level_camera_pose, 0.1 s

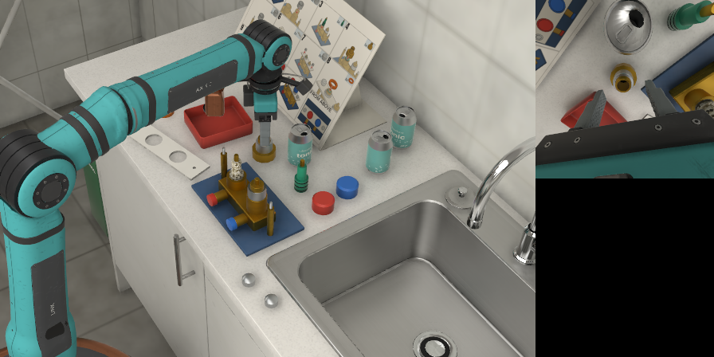R 11 1255 1413, 0 100 0, 5 0 -100, 64. Camera 1335, 1 71 71, 100 -2 0
R503814603500600500505500400064

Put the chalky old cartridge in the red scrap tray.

R500801596
